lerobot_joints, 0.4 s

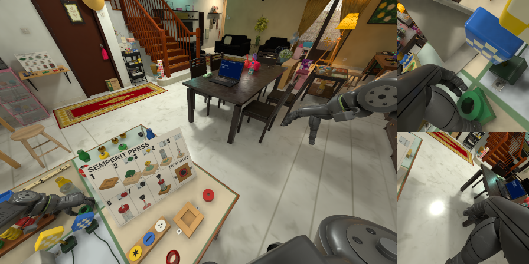R joints 71 121 -55 126 103 -63 11, 331 -452 405, 0 0 -100, 100 0 0, 81, tips 13 -10 103, 18 89 104, 3 90 105, -11 90 102, -24 88 86. L joints 62 48 -96 44 141 -59 -104, 529 375 31, 0 0 -100, -26 97 0, 49, tips 12 -8 105, 20 -71 106, 5 -69 106, -8 -34 56, -18 -33 50. Torso joints 806. Base. Camera 132 -30 686, 72 -27 -65, -35 -94 0
{"right_j1.pos": 71.0, "right_j2.pos": 121.0, "right_j3.pos": -54.6, "right_j4.pos": 126.1, "right_j5.pos": 102.6, "right_j6.pos": -62.7, "right_j7.pos": 10.8, "right_grip.pos": 100, "right_thumb_x.pos": 12.5, "right_thumb_y.pos": -10.4, "right_thumb_z.pos": 103.3, "right_index_x.pos": 17.8, "right_index_y.pos": 89.0, "right_index_z.pos": 104.3, "right_middle_x.pos": 3.3, "right_middle_y.pos": 89.6, "right_middle_z.pos": 105.3, "right_ring_x.pos": -10.6, "right_ring_y.pos": 89.9, "right_ring_z.pos": 102.2, "right_little_x.pos": -23.6, "right_little_y.pos": 87.8, "right_little_z.pos": 85.8, "left_j1.pos": 62.4, "left_j2.pos": 48.5, "left_j3.pos": -96.3, "left_j4.pos": 44.3, "left_j5.pos": 140.7, "left_j6.pos": -59.2, "left_j7.pos": -103.9, "left_grip.pos": 61, "left_thumb_x.pos": 12.5, "left_thumb_y.pos": -8.1, "left_thumb_z.pos": 104.8, "left_index_x.pos": 19.6, "left_index_y.pos": -70.9, "left_index_z.pos": 105.7, "left_middle_x.pos": 5.4, "left_middle_y.pos": -69.3, "left_middle_z.pos": 105.7, "left_ring_x.pos": -8.2, "left_ring_y.pos": -33.8, "left_ring_z.pos": 55.5, "left_little_x.pos": -18.1, "left_little_y.pos": -32.6, "left_little_z.pos": 50.3, "t1.pos": 806.0, "forward.pos": 0.0, "left.pos": 0.0, "turn_left.pos": 0.0}

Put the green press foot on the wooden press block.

{"right_j1.pos": 71.0, "right_j2.pos": 121.0, "right_j3.pos": -54.6, "right_j4.pos": 126.1, "right_j5.pos": 102.6, "right_j6.pos": -62.7, "right_j7.pos": 10.8, "right_grip.pos": 100, "right_thumb_x.pos": 12.5, "right_thumb_y.pos": -10.3, "right_thumb_z.pos": 103.3, "right_index_x.pos": 17.8, "right_index_y.pos": 89.0, "right_index_z.pos": 104.3, "right_middle_x.pos": 3.3, "right_middle_y.pos": 89.6, "right_middle_z.pos": 105.3, "right_ring_x.pos": -10.6, "right_ring_y.pos": 89.9, "right_ring_z.pos": 102.2, "right_little_x.pos": -23.7, "right_little_y.pos": 87.8, "right_little_z.pos": 85.8, "left_j1.pos": 62.4, "left_j2.pos": 48.5, "left_j3.pos": -96.3, "left_j4.pos": 44.3, "left_j5.pos": 140.7, "left_j6.pos": -59.2, "left_j7.pos": -103.9, "left_grip.pos": 45, "left_thumb_x.pos": 12.5, "left_thumb_y.pos": -13.8, "left_thumb_z.pos": 104.8, "left_index_x.pos": 19.6, "left_index_y.pos": -63.3, "left_index_z.pos": 105.7, "left_middle_x.pos": 5.4, "left_middle_y.pos": -59.7, "left_middle_z.pos": 105.7, "left_ring_x.pos": -8.2, "left_ring_y.pos": -33.8, "left_ring_z.pos": 55.6, "left_little_x.pos": -17.9, "left_little_y.pos": -32.6, "left_little_z.pos": 50.4, "t1.pos": 806.0, "forward.pos": 0.0, "left.pos": 0.0, "turn_left.pos": 0.0}
